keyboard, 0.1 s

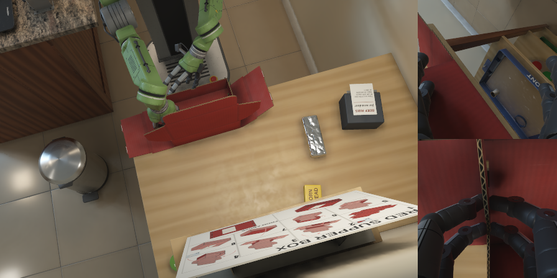R -240 1210 436, 0 100 0, 97 0 26, 0, tips 18 -6 145, 18 8 139, -18 7 143, -18 -6 143. L -205 1236 582, -50 71 -50, 51 70 50, 126, tips 18 74 147, 18 -74 147, -18 -74 146, -18 74 147. Base. Camera 1253, -7 95 29, 100 8 0

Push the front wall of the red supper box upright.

R> f2 L> d3 r2 w7 thumb 0 -3 0 index 0 2 0 middle 0 5 1 ring 0 -2 0
